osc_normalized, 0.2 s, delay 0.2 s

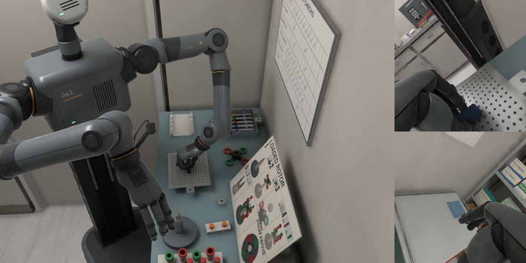R 628 -55 471, 0 0 -100, 100 0 0, 96, tips 17 -13 122, 29 106 123, 6 107 125, -18 107 121. L 249 283 71, 0 0 -100, 52 86 0, 10, tips 16 -32 123, 25 -59 124, 6 -59 124, -13 -41 58. Base. Camera 1101 -245 1175, -61 42 -67, 58 81 -2

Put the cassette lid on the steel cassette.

[0.000, 0.000, 0.000, 0.000, 0.000, 0.000, -1.00, 0.000, 0.000, 0.000, 0.000, 0.000, 0.000, 0.000, 0.000, 0.000, 0.000, 0.000, 0.000, -0.073, 0.218, 0.029, 0.004, -0.008, -0.211, 1.00, 0.000, 0.000, 0.000, 0.000, 0.000, 0.000, 0.000, 0.000, 0.000, 0.000, 0.000, 0.000, 0.000, 0.000, 0.000]
